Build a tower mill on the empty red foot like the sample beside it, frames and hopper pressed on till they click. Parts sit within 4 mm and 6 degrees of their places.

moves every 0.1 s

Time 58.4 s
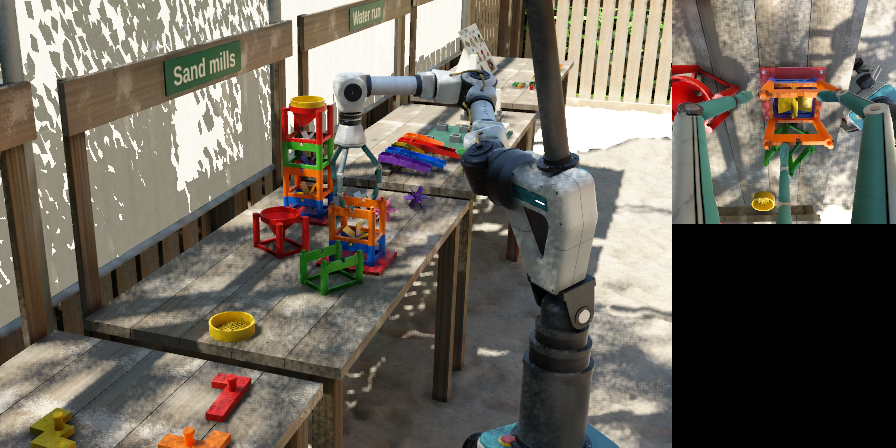C520 R510684803501600498562498422108t500440700i553531698m448530698e595616828

R501506501i500498502
R502500500i500498503
R503496499m499500503
R503493499e504501500
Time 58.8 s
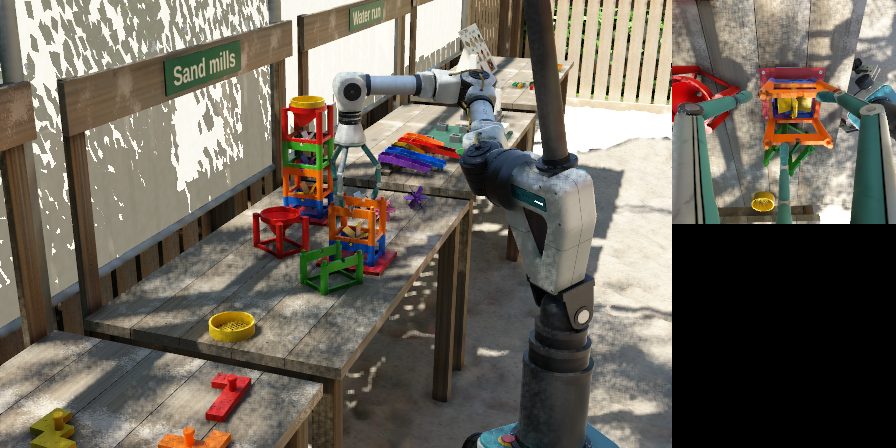C520 R510683803501600499562498422108t500440700i552531700m447531700e595616828

R503493499i501497501
Ri500499500
R502495498i499501499m501499499
hold
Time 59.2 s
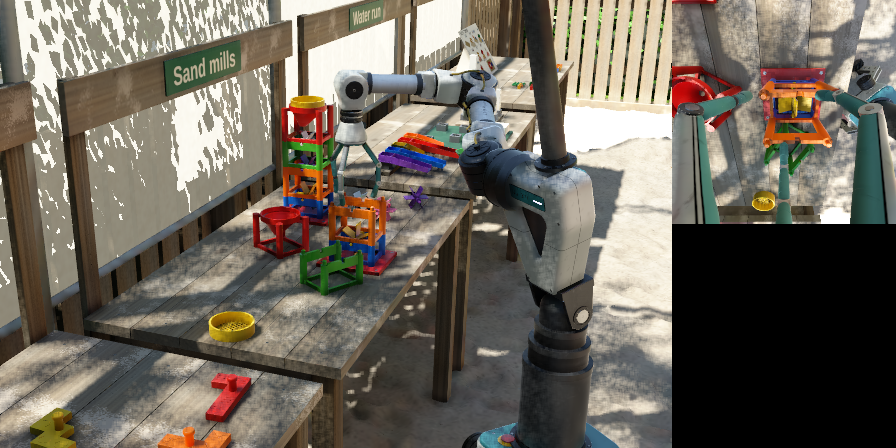C520 R510682803500600500562500422107t500440700i552529700m448530700e597616828

Ri500501499m500500499
hold
hold
R502486500t500503500i497498500m503499500
R503474503500499500500t500507500i493496500m506496500
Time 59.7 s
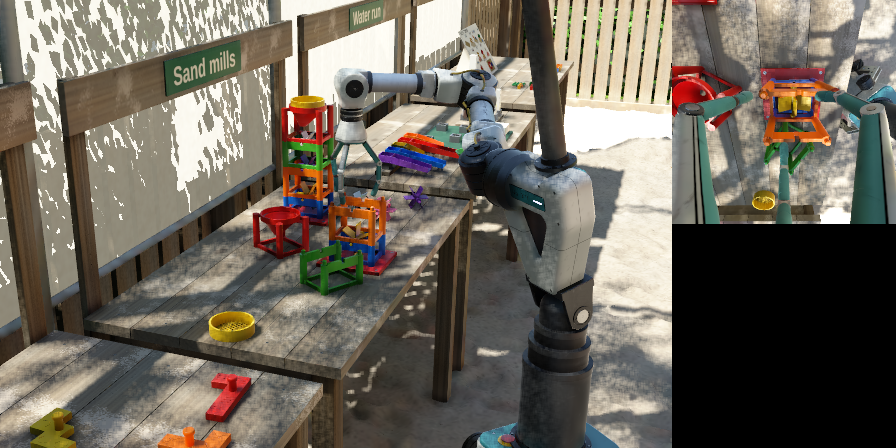C520 R510680803500600500562500422104t500442700i550529699m449529700e597616827

R509463515500496500500t500512500i489494500m510494500
R516462529500492500500t500512500i489494500m510494500
R523475544500488501500t500511500i491495500m510494500e525503498
R528492554500485501500t500508499i490494499m510494499e530511499
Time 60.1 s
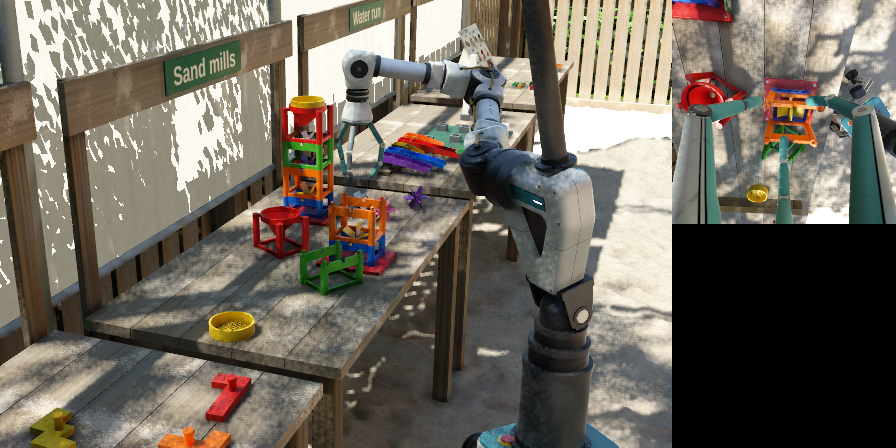C520 R515670813500600500569500428073t500457700i537522699m462522700e602614826

R530507560500483500500t500501500i499499500m501500500e531516500
R531513562500483500500t500504500i497498500m503499500e529516499
R532514562500483500500t500504500i495497500m506497500e525515498
R532514562501483500500t500514497i482490496m519489496e522514498
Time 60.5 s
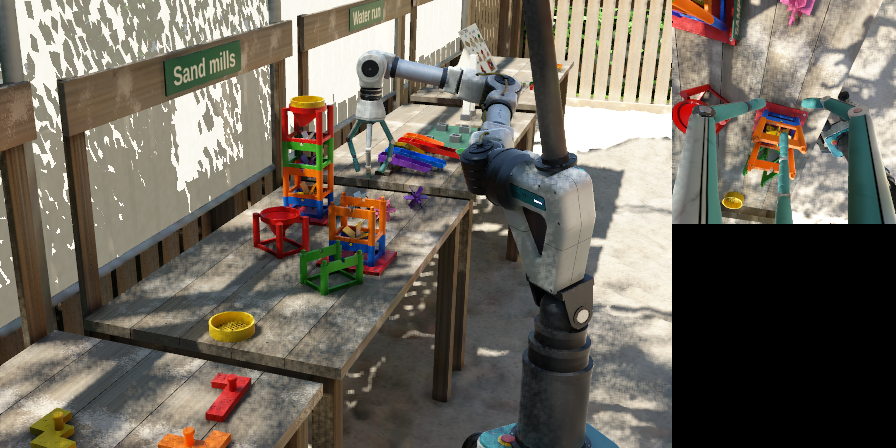C520 R525674834499600499582500443059t500463699i530517699m469518699e612619826

R532514562501482500500t500503500i498499500m502499500e518514498
R531515561501482500500t500504500i496498500m504498500e514513499
R532515561501482500500t500499502i505503502m496502502e510512500
R531515561501483500500t500501501i500500501m501499501e506511501
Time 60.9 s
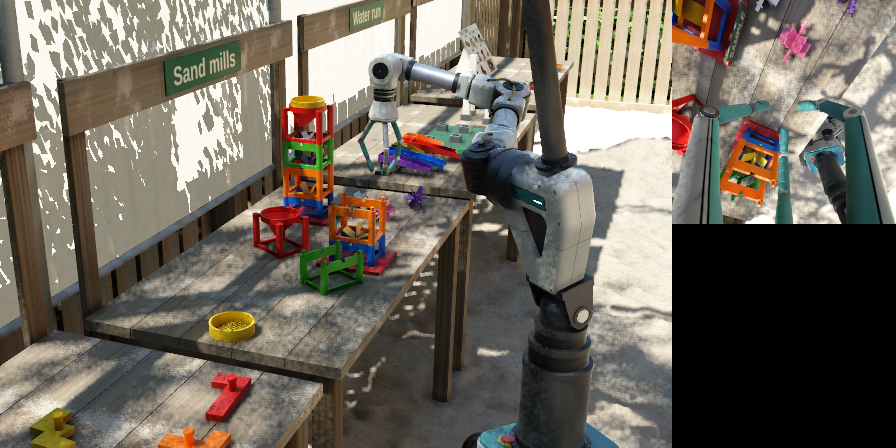C520 R535679854500600499592500461049t500468699i526515699m474515699e619623825

R532514562501483500500t500501500i498499500m502499500e502511502
R531514562501483500500t500508498i489494498m511494498e497510503
R531514562501482500500t500501500i499500500m501499500e493509504
R531514561501482500500t500509498i491495498m510494497e489509505
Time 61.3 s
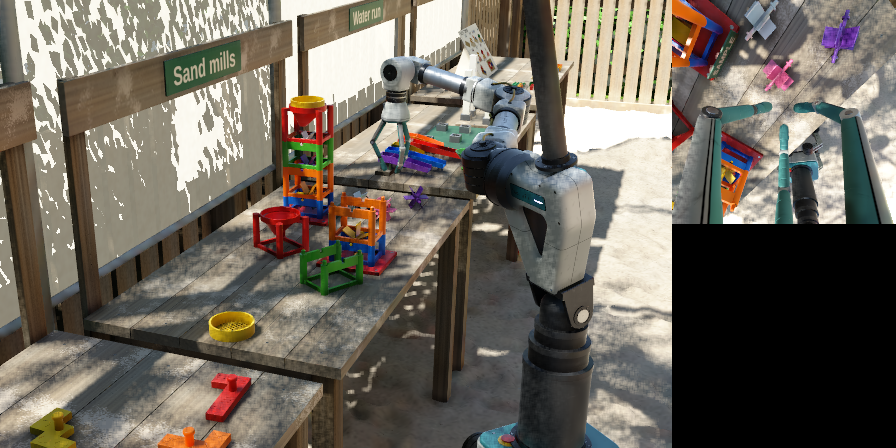C520 R545684875500600499598500480038t500472699i521513698m479512699e620626825

R531514562501482500500t500500501i502501501m498501501e484509506
R531514561501483500500t500503500i496498500m504498500e479509507
R531515561502483500500t500511497i486492496m514492496
R531516560502483500500t500503501i500499501m500500501
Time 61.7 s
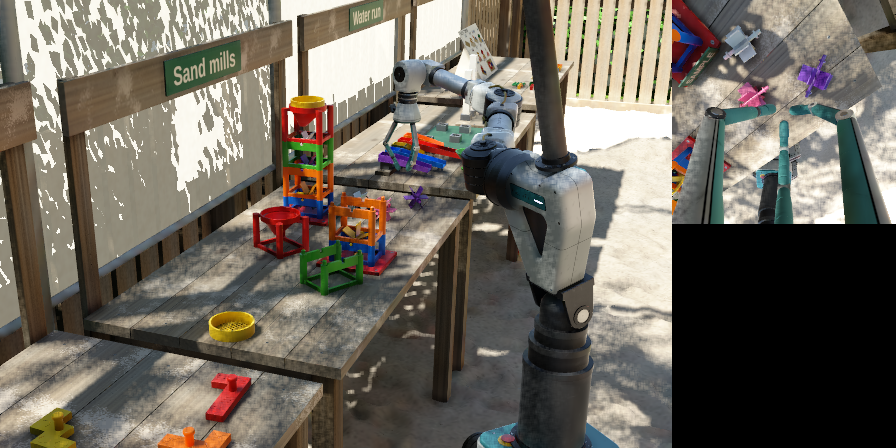C520 R555690896499600499600501499014t500483697i510506696m491506696e615629827

R527521553502484500500t500502500i499499500m501499500
R523525544501487500500t500496502i508504503m491505503
R515524528501491500500t500498501
R509520515
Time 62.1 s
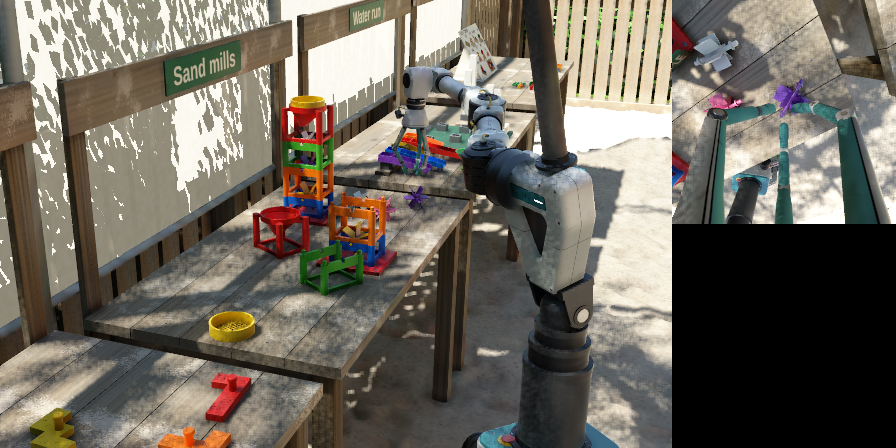C520 R562698910499600499599501513029t500479699i518510699m482510699e605632830

R504513505
R502507500i501501500
hold
hold
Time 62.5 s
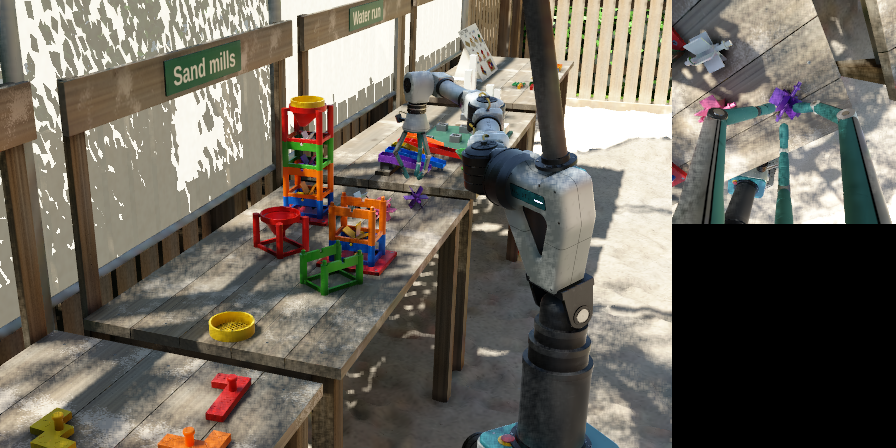C520 R563701911499600499599501514031t500478700i519511699m481511699e604634830

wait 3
R500499498
hold
hold
R497508498
R496517499500499500500t500502500i498499500m501499500
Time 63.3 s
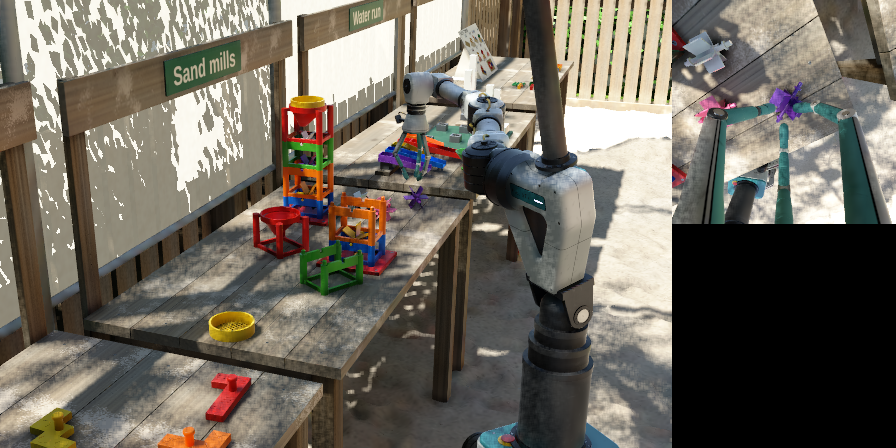C520 R562702911499600500599501514030t500478700i519511699m481511699e604634830

R496524499t500504499i495497499m505497499
R498526499t500502500i499499500m502499500
R500523499t500504500i496498500m504498500
R500518499m503498501
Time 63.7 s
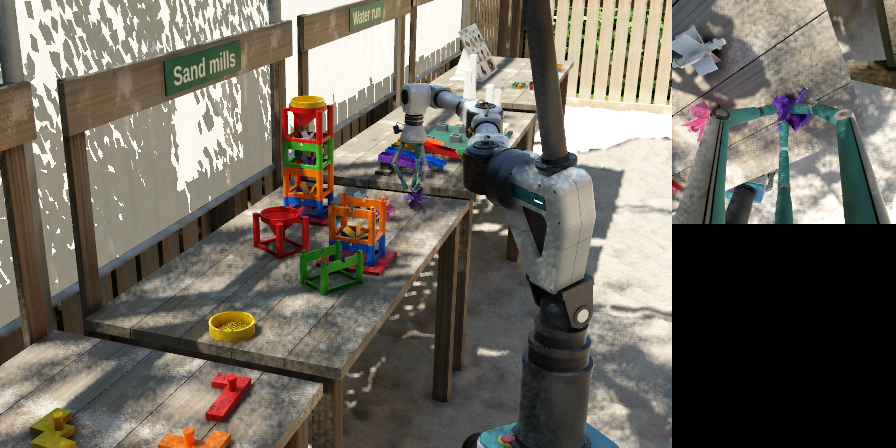C520 R561710911500600499599501515023t500482699i516509699m485509699e604639831

R501511498t500505500i496498500m504498500
Rt500504500i496498500m504498500
Rt500504500i496498500m504498500
Rt500504500i496498500m504498500
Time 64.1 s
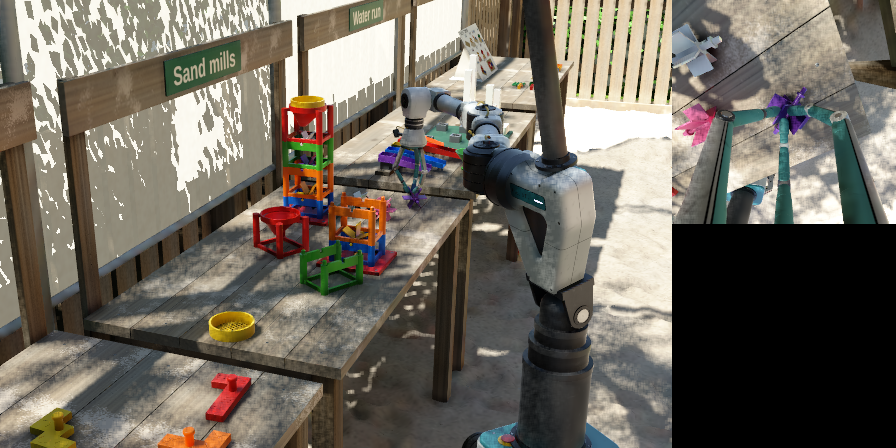C520 R561713911500600500599500515010t500488699i510506699m490506700e604640831

Rt500505500i496498500m504497500
Rt500499500i496497500m504497500
Rm505496500
Ri496496500m505496499
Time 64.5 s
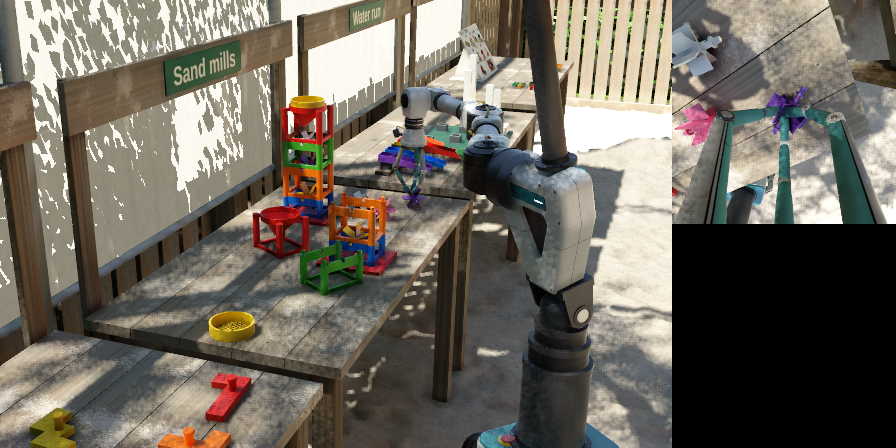C520 R561713911500600500599500515006t500486700i506504700m494504700e604640831

R500492499i496497500m504497499
R500480498t500504499i497498499m504497498
R499463495t500510497i490494495m512493495
R498447490500501500500t500515495i483490491m519489491
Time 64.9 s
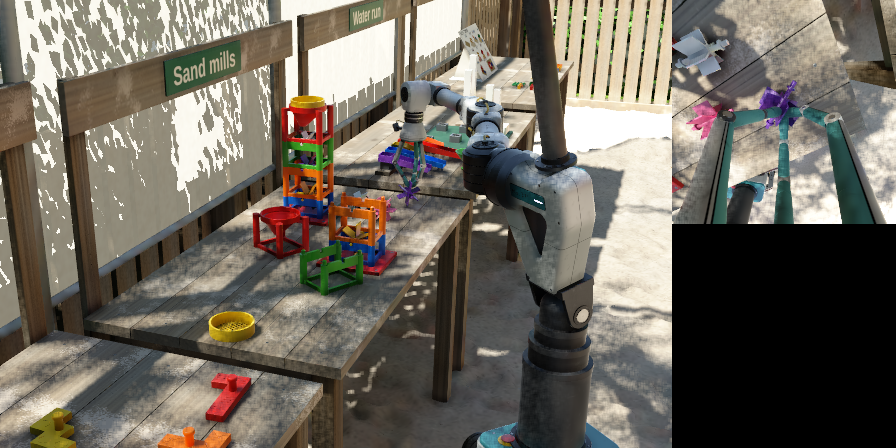C520 R561706911500600500599500515000t500490699i505502699m496502700e604638831

R495439482500502500500t500515494i480489490m521488489e502474496
R491438471500504500500t500516494i480489490m521488489e508474495
R486444461500505500500t500515494e516477493
R483452451500506500500e519480492
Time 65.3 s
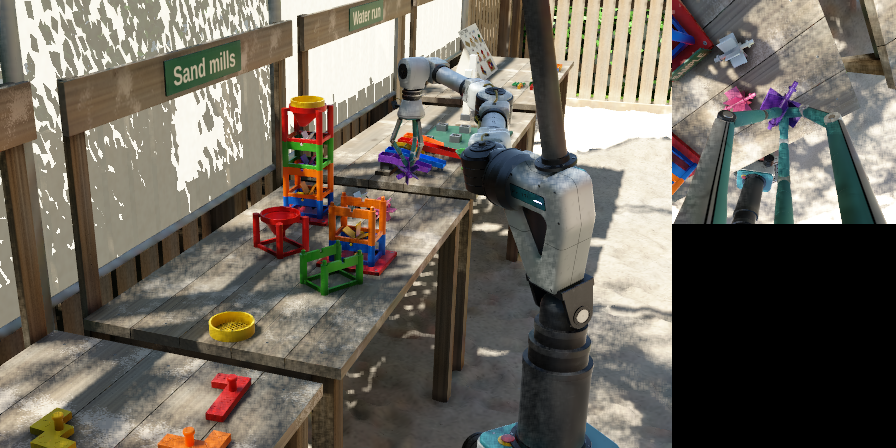C520 R557686902500600500599500510000t500491698i504502699m497502699e609628828

R479462444500507500500e520485492
R478471438500508500500e519490493
R476477436499508500500
R477480435499508500500
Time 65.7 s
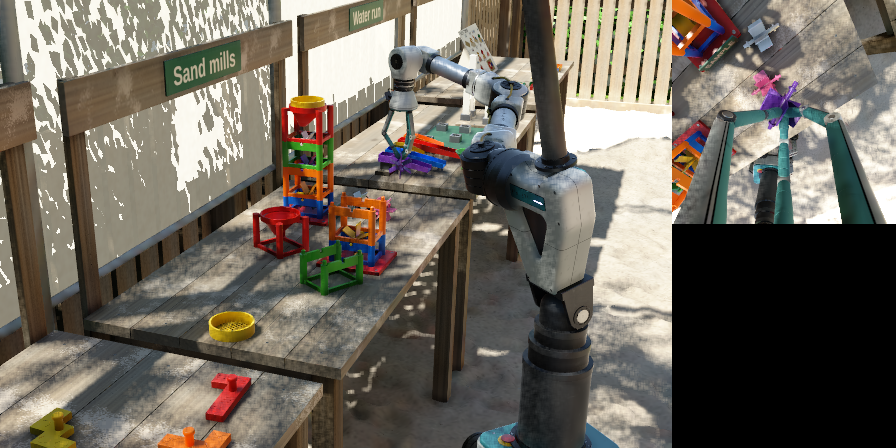C520 R550677882500600501600500502000t500491698i504502699m497502699e618623825

R476482434499509500500
R476482434499509500500
R476482434499509501500e500495499
R476482435499508501500e496496501
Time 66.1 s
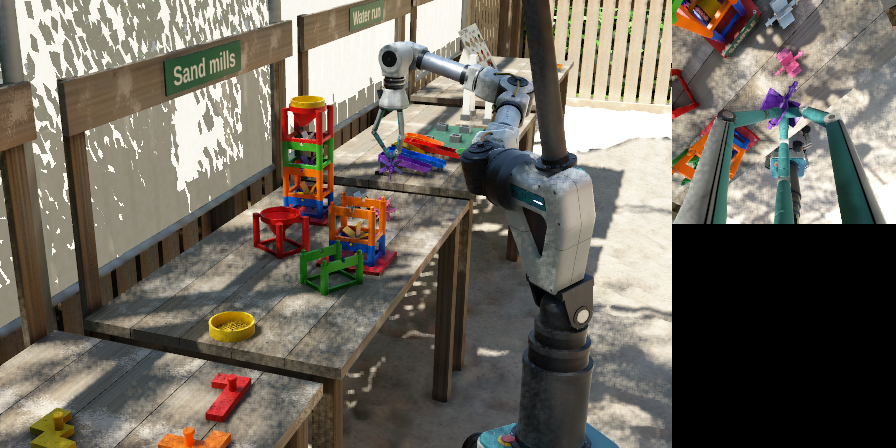C520 R541671860500600501600500492000t500491698i504502699m497502699e621620823

R476481435499508501500e492495502
R476482435499508500500
R476482434499509500500
R476482434499509500500
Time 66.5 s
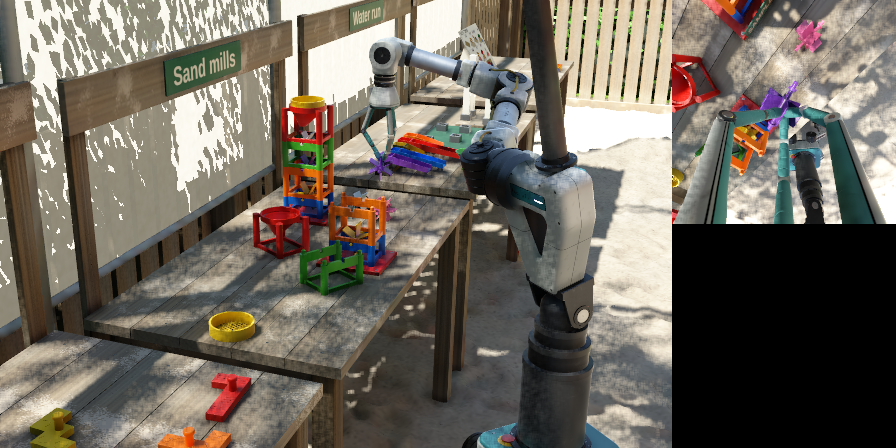C520 R533665839500600501598500482000t500491698i504502699m497502699e619617823

R476481434499509500500
R476481435499508500500
R476482435499508500500e470488503
R476482435499508500500
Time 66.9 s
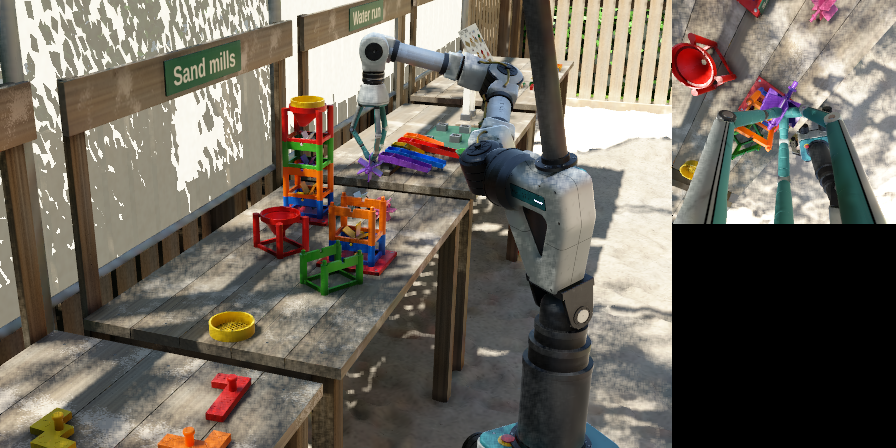C520 R524659817500600501596500473000t500491698i504502699m497502699e612611823

R477490437499508500500
R478503440499508500500
R483521451499507501500
R490537468
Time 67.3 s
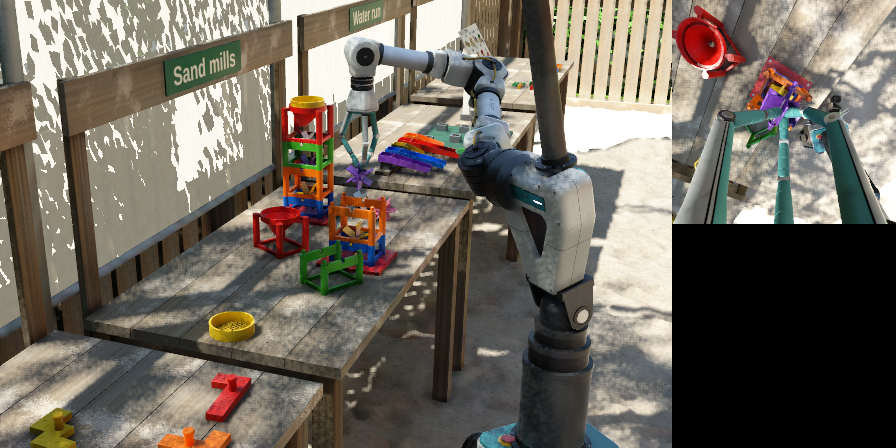C520 R517662799500600501594500465000t500491698i504502699m497502699e601607824

R496541484
R500534495
R501522499
R501512499
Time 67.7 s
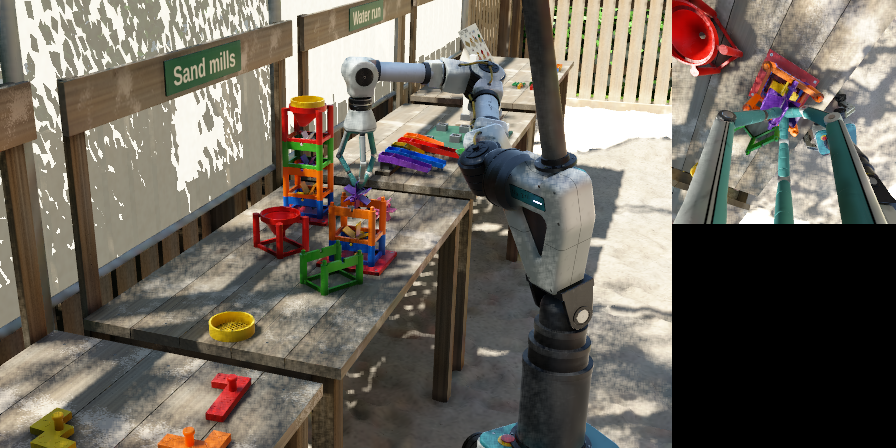C520 R516673796500600500593500464000t500491698i504502699m497502699e601610825

hold
hold
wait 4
R502498501
hold
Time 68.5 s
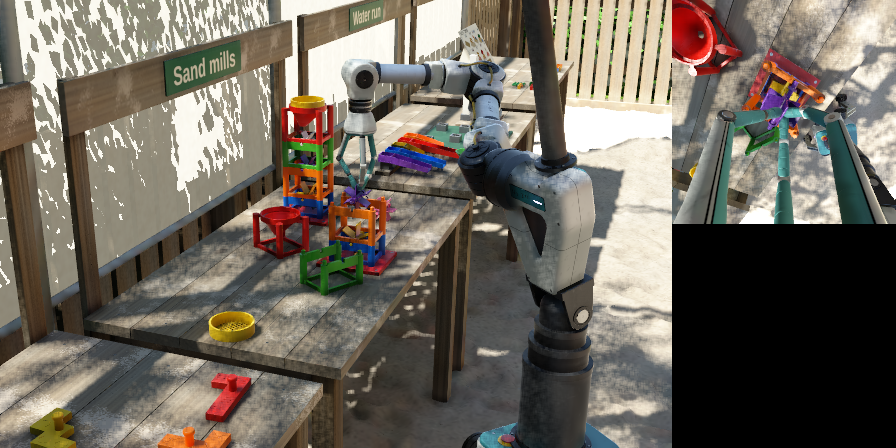C520 R516674796500600500593500464000t500491698i504502699m497502699e601610825

hold
hold
hold
R502501499500501500500
R502504500
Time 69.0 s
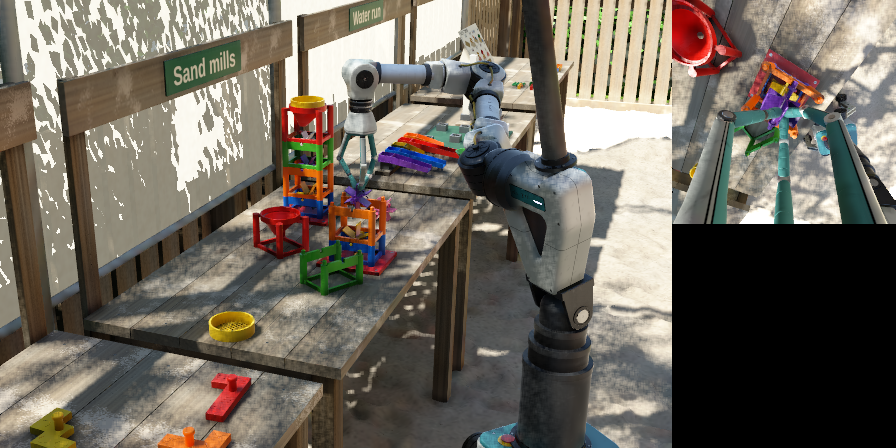C520 R516674797500600500593500463000t500491698i504502699m497502699e601610825

R502507500
R501508500500501500500
R501509499e498507503
R501510499t500511496i485492493m516491493
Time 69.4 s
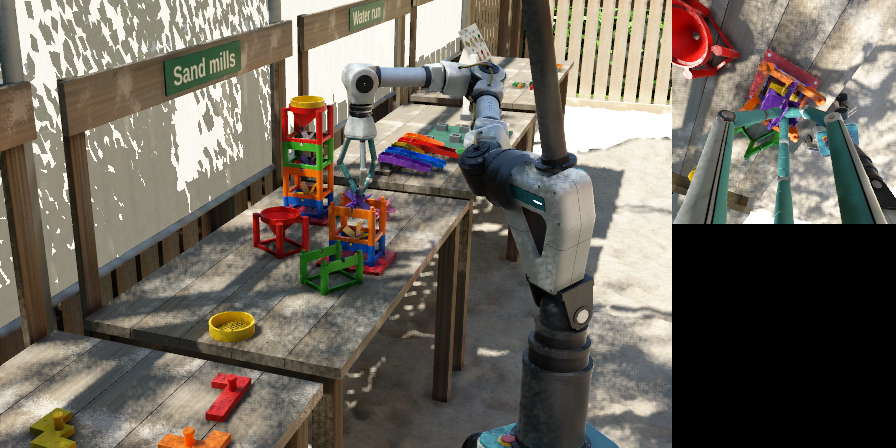C520 R516677797500600500593500462000t500491698i504502699m497502699e601611825

R501509499t500504499i495497498m505497498
R502506499t500499500i501500500m499500500
Ri501500500m499500500
Rt500498500i501500500m499500500
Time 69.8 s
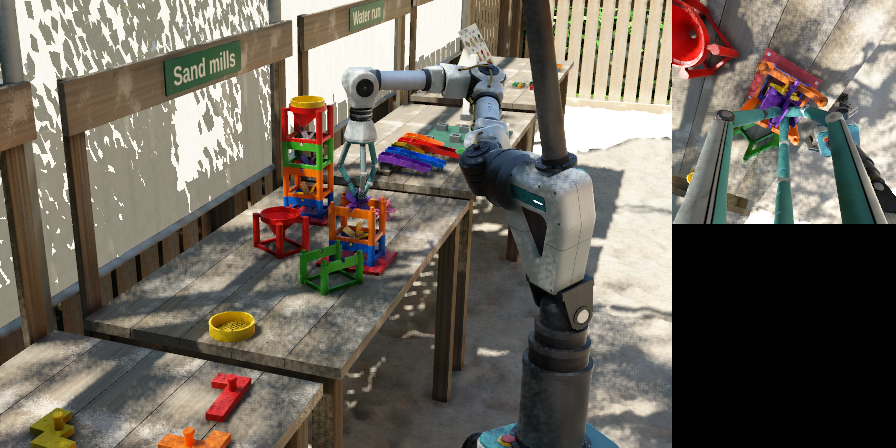C520 R516680797500600500593500462003t500489699i506503699m495503700e601612826

R501500500t500498500i502501500m498501500
Rt500494500i506503500m494503500
Rt500488501i511507500m487507500
Rt500491501i510506500
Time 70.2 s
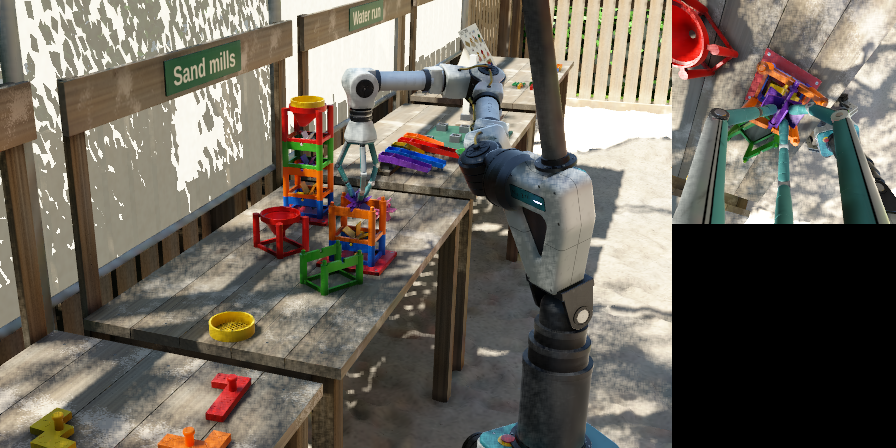C520 R516680797500600500593500462024t500479699i515508699m485508700e601612826

Rt500497500i506504500m493504500
Rt500501500
hold
hold
R501496499t500505500i496498500m505497500
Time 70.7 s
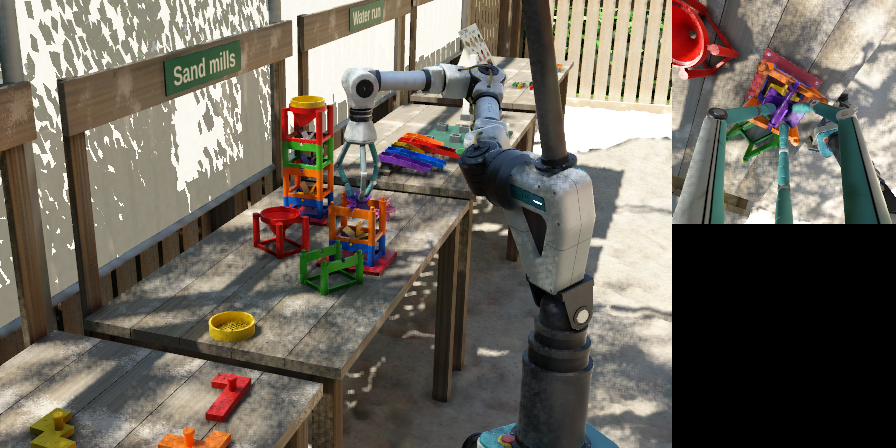C520 R516680797500600500593500462030t500479699i518510699m481510700e601612826

R501494499
Rt500505500i496498500m505497500
Rt500505500i496498500m505497500
Rt500505500i496498500m505497500
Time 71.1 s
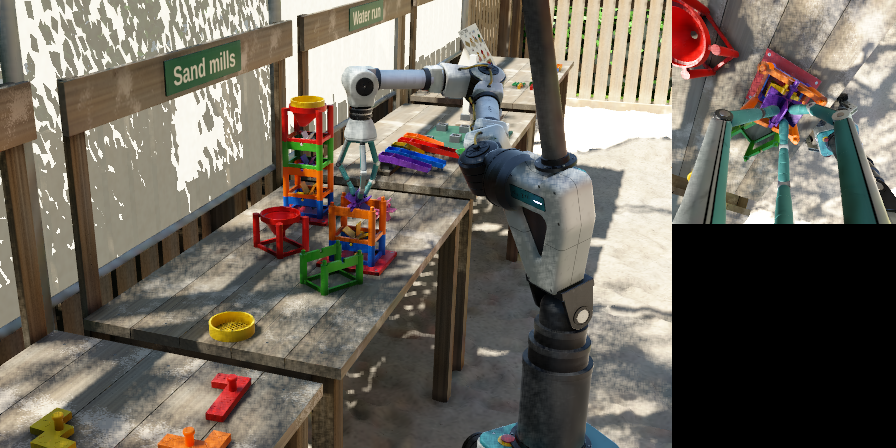C520 R516679797500600500593500462014t500486699i513507699m489506700e601612826

Rt500505500i496498500m505497500
Rt500505500i496498500m505497500
Rt500505500i496498500m505497500
Rt500499500i496498500m506497499
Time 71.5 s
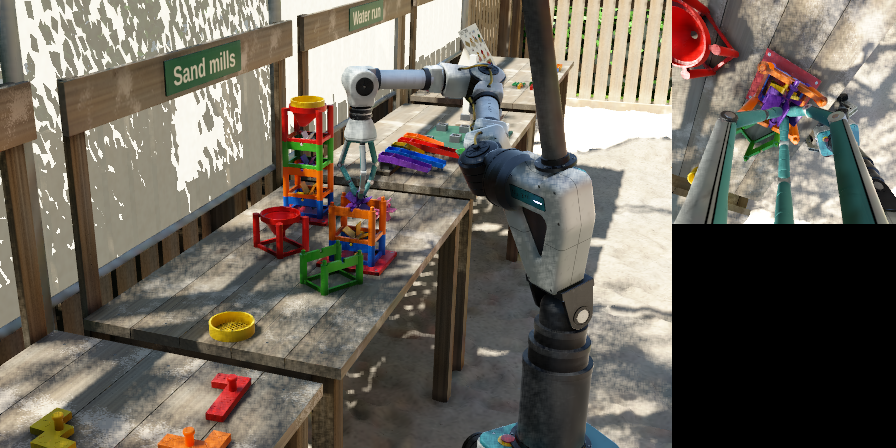C520 R516679797500600500593500462005t500491700i508505700m493504701e601612826

Rt500499500i496497500
Ri496497500
Rt500502499i499499499m502498499
Rt500508497i492495496m510494496
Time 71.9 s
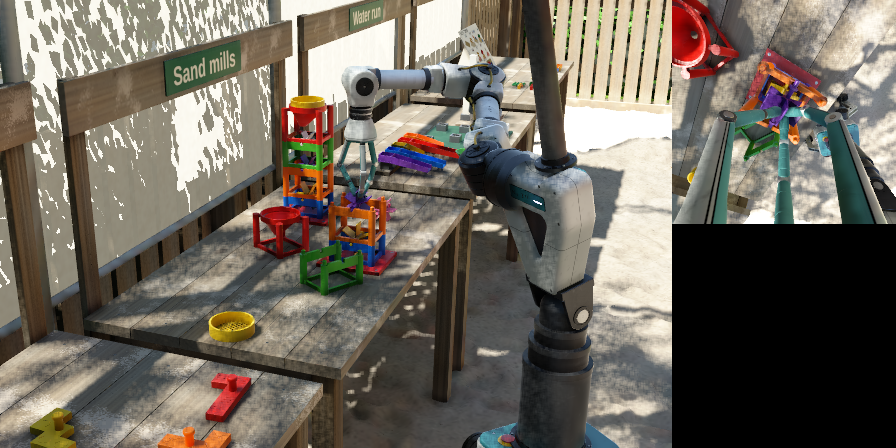C520 R516679797500600500593500462002t500490700i506503700m495503700e601612826

Rt500514494i484491492m517490491
Rt500517493i479489490m522487489
Ri480489490
hold
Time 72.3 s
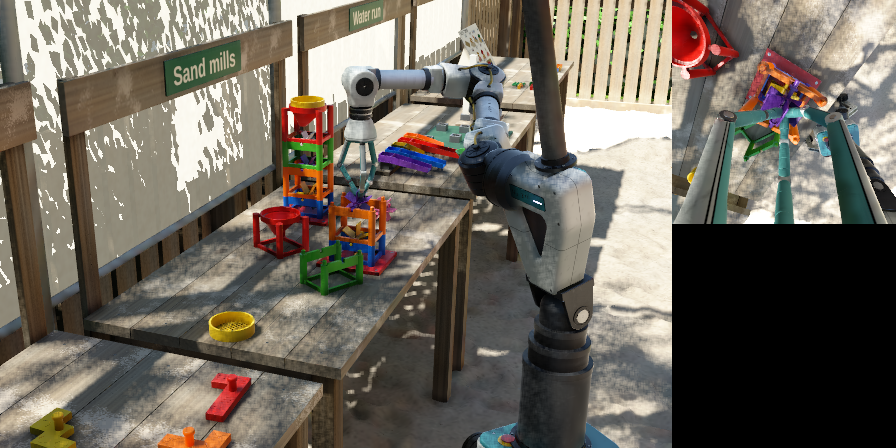C520 R516679797500600500593500462000t500492698i505503699m497503699e601612826

hold
R501492500
R501487500
R502485499
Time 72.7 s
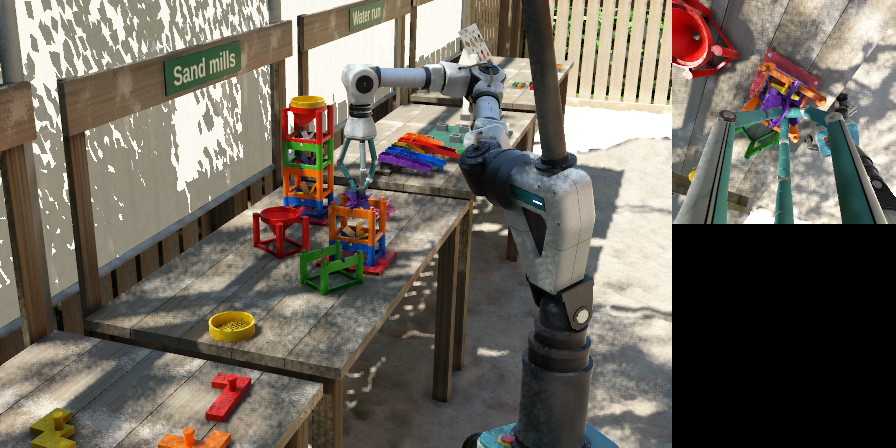C520 R516677797500600500593500462000t500492698i505503699m497503699e601611825

R502487499
R502490499
R501493500
hold
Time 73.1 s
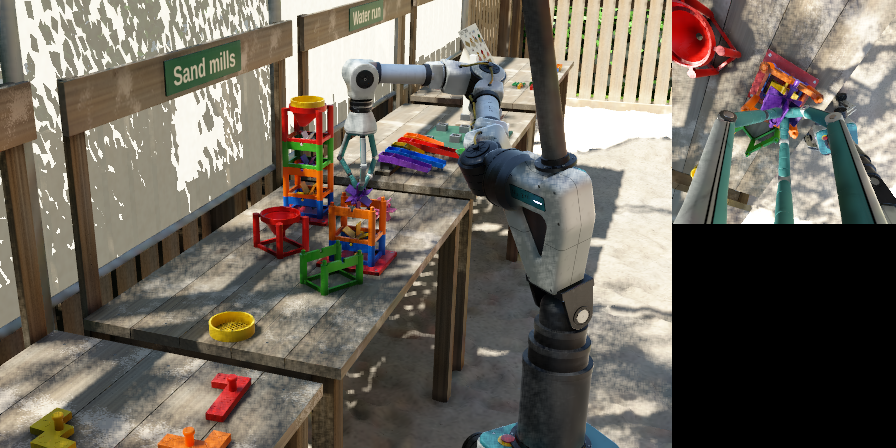C520 R516674797500600500593500462000t500492698i505503699m497503699e601610825

hold
hold
R501500500497500501500
R501502501494500503500
R501504501491501504500
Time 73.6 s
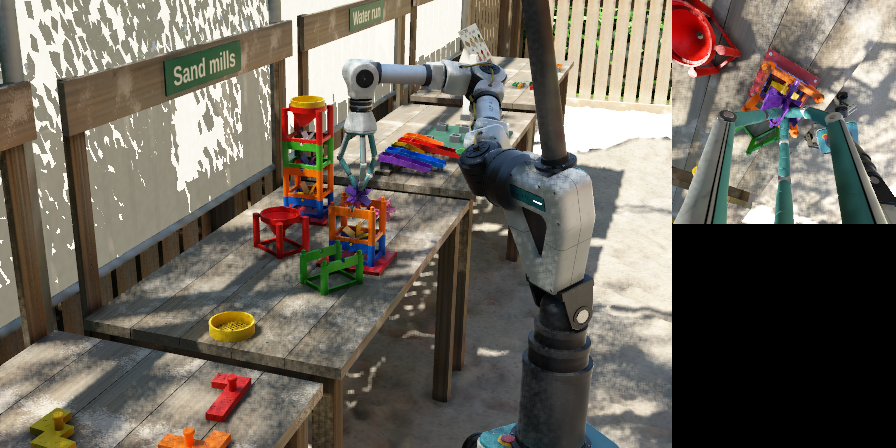C520 R516674797499600497593500462000t500492698i505503699m497503699e602611825

R502505501491501504500
R501506501
R501507500496500501500
R501509499
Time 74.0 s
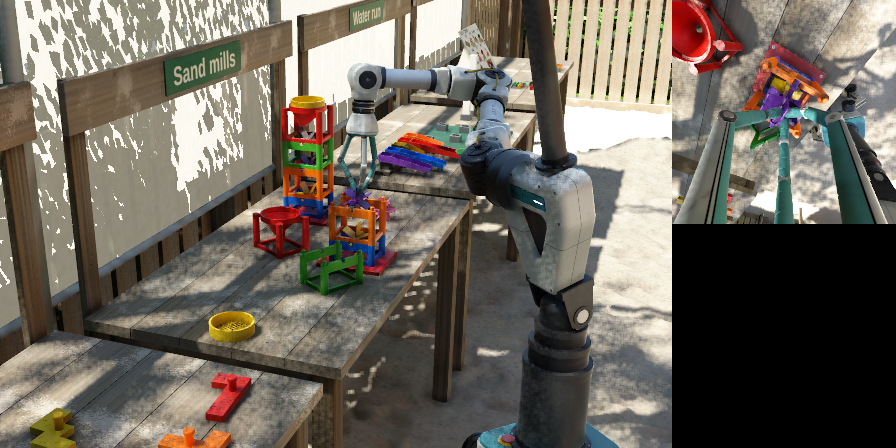C520 R516676797496599489592500462000t500492698i505503699m497503699e606615826

R501511499t500511496i485492493m516490492
R501509499t500504499i495497498m505497498
R501506499t500499500i501500500m499500500
Rt500499500i501500500m499500500
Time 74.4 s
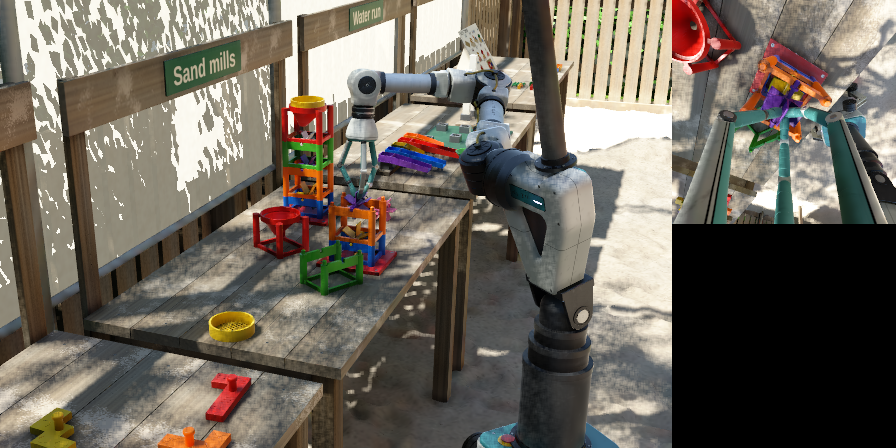C520 R516680797496599488592499462001t500490699i506503699m496503700e606616826

Rt500499500i501501500m499501500
Rt500498500i502501500m498501500
Rt500494500i506503500m494503500
Rt500488500i510506500m486507499
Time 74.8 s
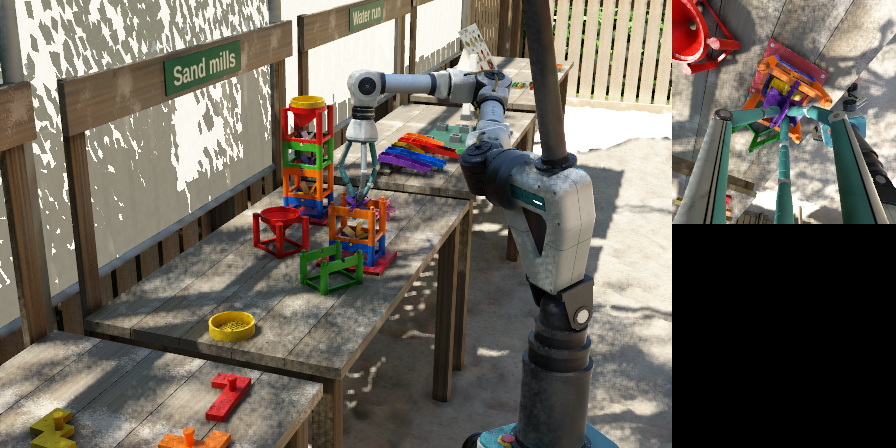C520 R516680797496599488592499462013t500485699i511506699m491506700e606616826

Rt500491500i509506500
Rt500497500m493504500
hold
Ri501500500
R502490500
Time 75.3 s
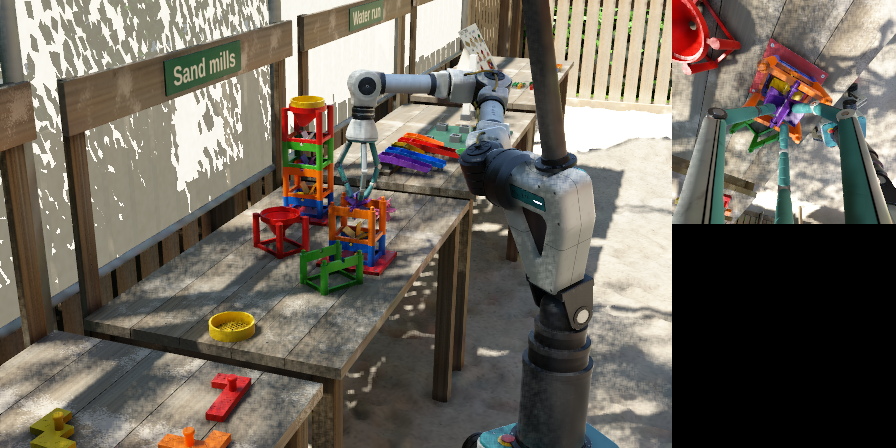C520 R516680797496599488592499462030t500479699i518511699m481511699e606616826

R502478499e497499500
R500465493501502500500e492493500
R498457483501505499500e484488499
R494469468502510498500
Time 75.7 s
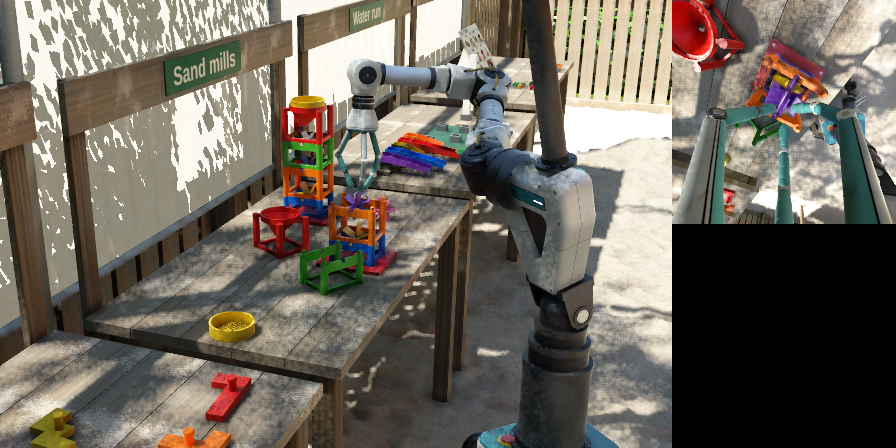C520 R515671795496599489592500460030t500479699i518510699m481511699e604614826

R490490453503515497500
R487511442503518497500
R486523438503520497500
R486527437503520498500
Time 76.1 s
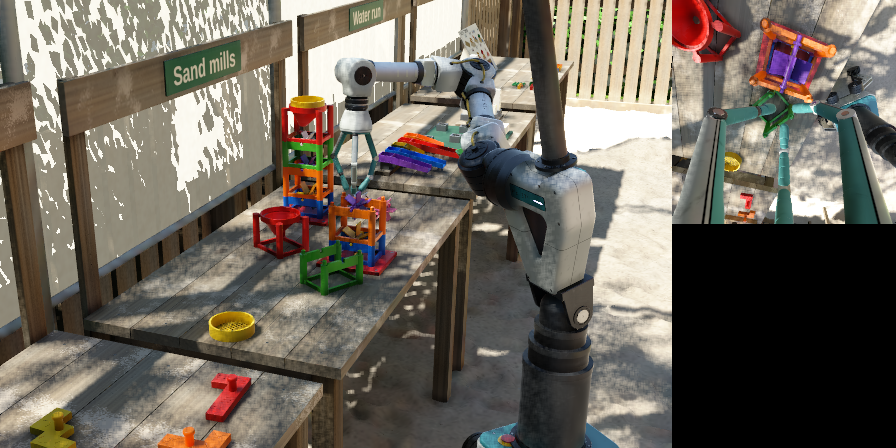C520 R511671779498600494582498443030t500479699i518510699m481511699e592607825

R486528437504520498500
R487530438503520498500e433502493
R488535441503519498500
R491540454502515499500
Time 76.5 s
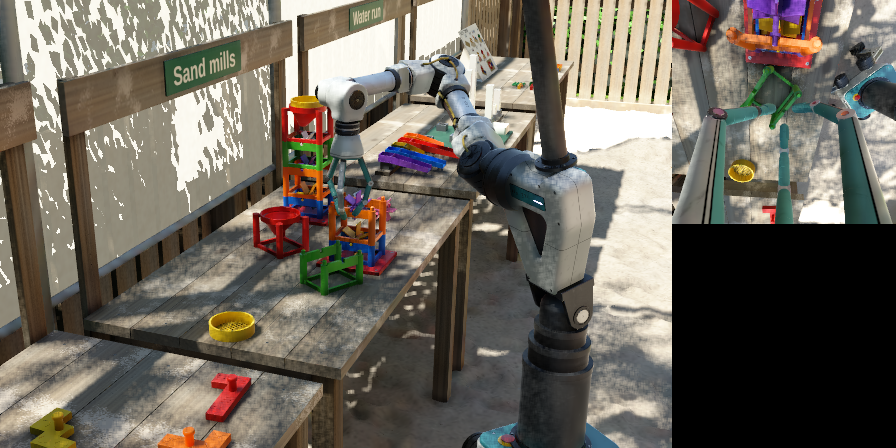C520 R506682759500600499568499426030t500479699i518510699m481511699e570606822

R495545470501510500500
R498539485
R500529494
R501517498
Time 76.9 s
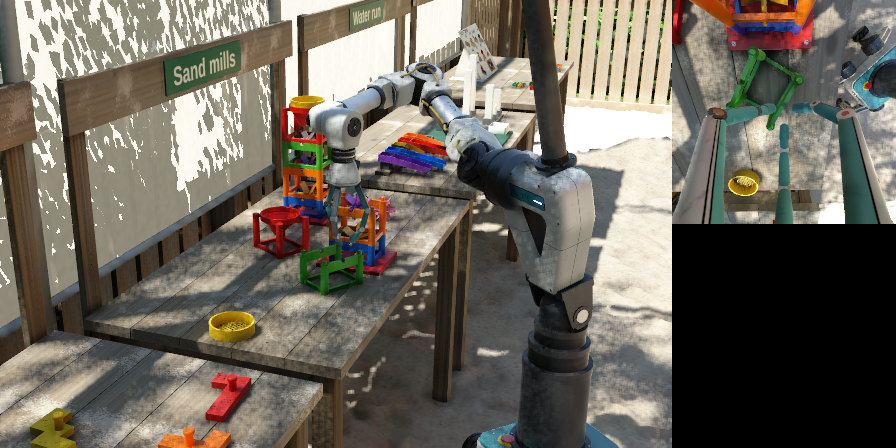C520 R504695751500600500561500421030t500479699i518510699m481511699e559611821

R501509499
R501504499
hold
hold
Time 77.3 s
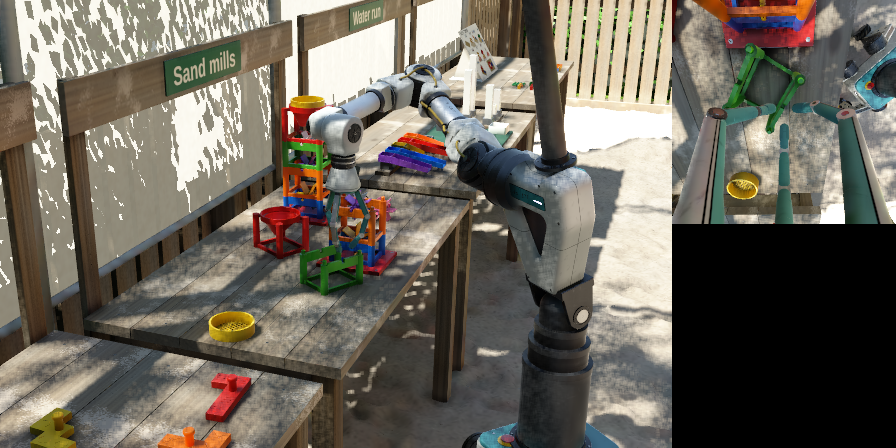C520 R504698751500600500561500421030t500479699i518510699m481511699e558611821

hold
R502508498
R503518497t500501500i498499500m502498500
R503526497t500503500i495498499m505497499
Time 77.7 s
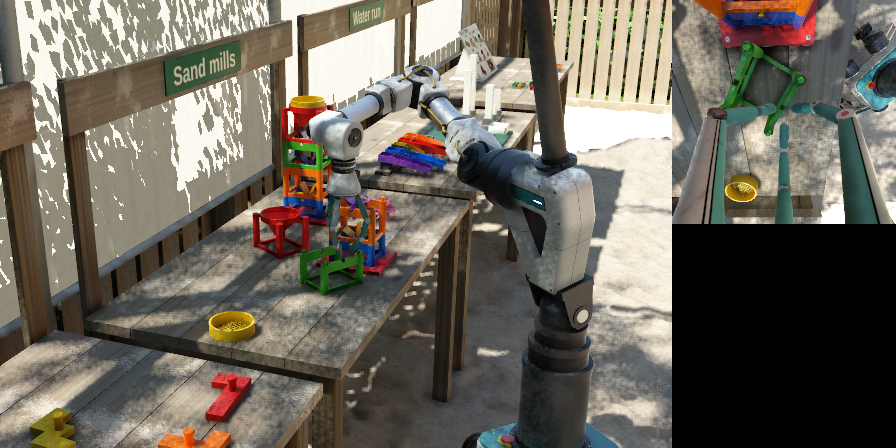C520 R505702751500600500561500421027t500480699i517510699m482510699e558612821

R502529499t500510497i486492495m514491495
R501525499500500500500t500502500i498499500m503498500
R501520500t500505501i500500502m501500502
Rt500505502i502501503m499501503
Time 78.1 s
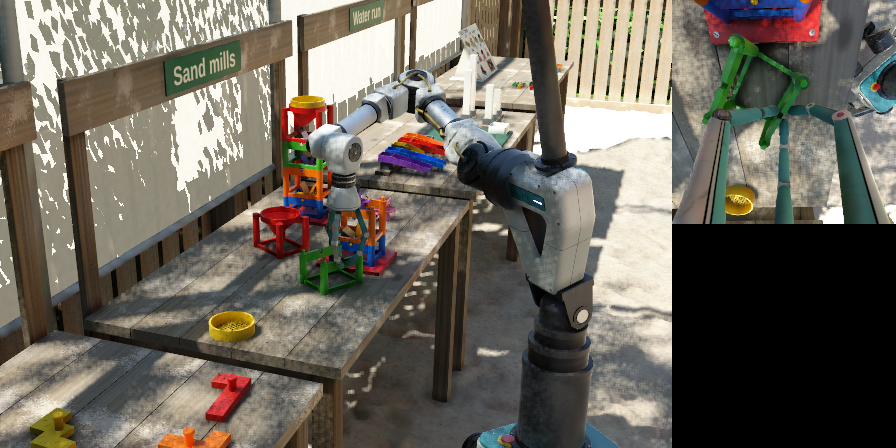C520 R505710751500600500561500421015t500487699i512507699m488507699e555615821

R501505499t500503501i498498501m503498501
Rt500496500i496498500m504497500
Rt500506498i493496498m507495497
Rt500521493i479487490m522487489
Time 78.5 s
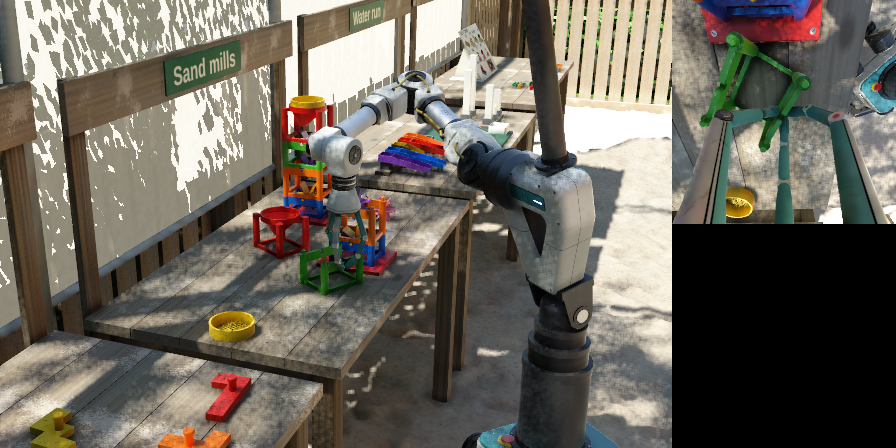C520 R505711751500600500561500421007t500488699i507505699m493505699e555616821

Rt500531487i468481481m533480480
Ri470480481m531479481
Rt500525489i474481485m527481484
R501491500t500523490i477482487m524482486
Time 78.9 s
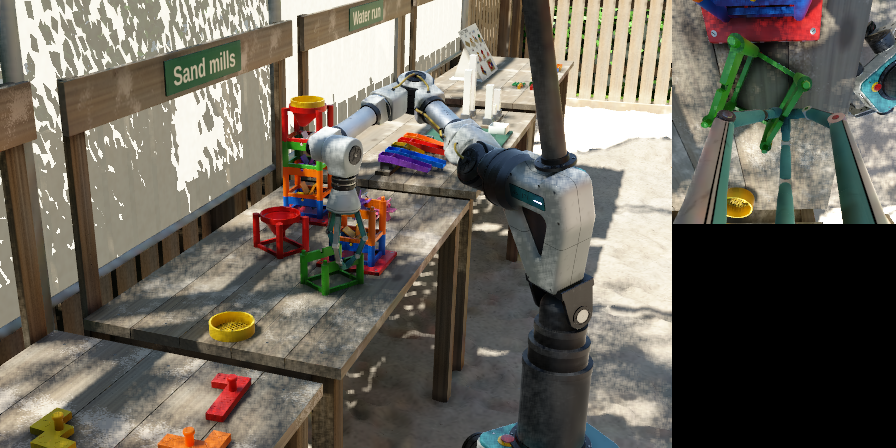C520 R505711751500600500561500421002t500491698i504506697m496506697e555616821

R501479500i478482487m524483486
R501462499t500522491m523483487
R501446499e512488500
R501434499e513487500
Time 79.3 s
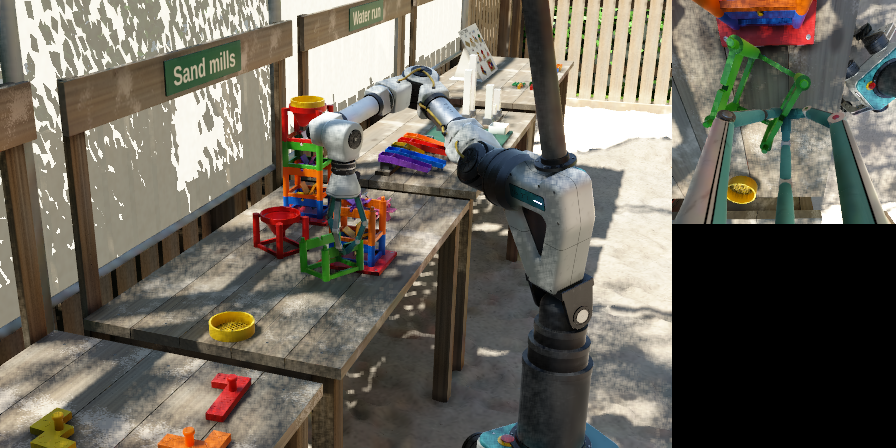C520 R505699751500600500561500421003t500490698i505505697m496506697e557612821

R501429499i479482488
R502427501500501500500
R502427504500504500500
R504429509500508500500
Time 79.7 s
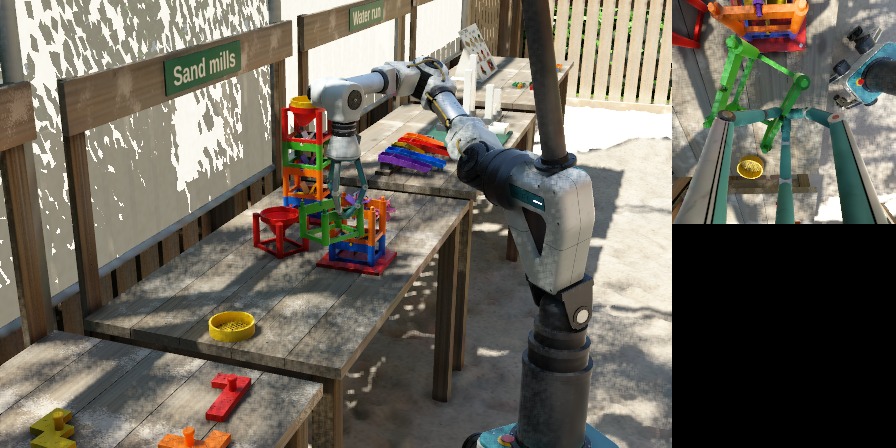C520 R505675752500600500559500419003t500490698i505505697m497506697e562606820

R505432515500513500500
R505441520500518500500
R505454525500521500500
R505468528501523500500i480482489m522484488
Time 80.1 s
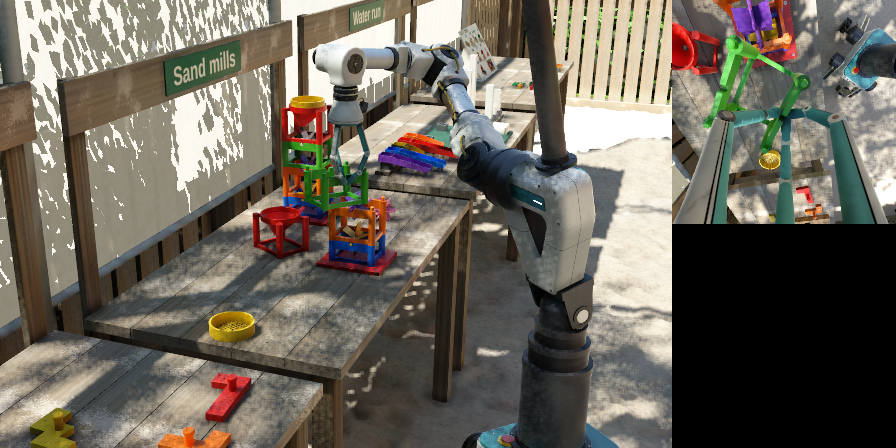C520 R506657758500600499542500409003t500490698i505505697m497506697e571598818

R506478529501524500500e524494501
R506484529501525500500
R506487529500525500500
R506488529500525500500
